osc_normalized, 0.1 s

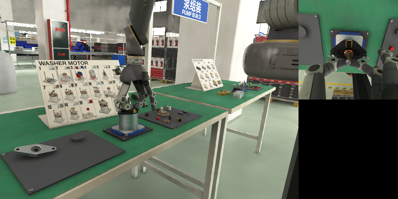R 536 5 97, 1 2 -100, -32 -95 -2, 4, tips 0 -15 159, 30 95 176, 0 12 161, -30 95 176. Base. Camera 184 688 328, 37 -90 -24, -92 -39 5

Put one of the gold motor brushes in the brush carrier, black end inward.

[0.000, 0.000, 0.000, 0.000, 0.000, 0.000, 0.91, 0.000, -0.006, 0.000, 0.000, 0.000, 0.000, 0.000, 0.006, 0.000, 0.000, 0.000, 0.000, 0.000, 0.000, 0.000]
